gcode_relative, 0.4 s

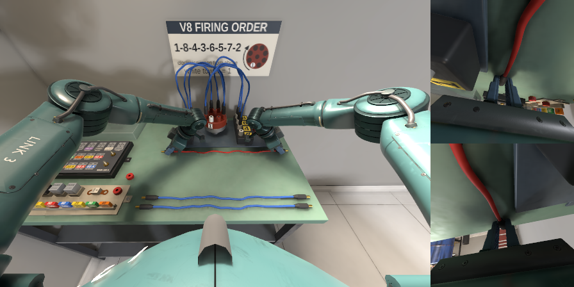R 549 -283 16, 1 -65 -76, 100 1 0, 15. L 544 200 16, 1 64 -77, -100 0 -1, 14. Base. Head 0 43. Camera 111 0 459, 73 0 -68, 0 -100 0

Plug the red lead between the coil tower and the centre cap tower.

T1 G91 G1 X0.5 Y-1.1 Z10.5 A0.4 B-0.2 C-0.5 S0.0
T2 G91 G1 X0.1 Y-1.6 Z11.5 A-0.7 B-0.7 C1.1 S0.0
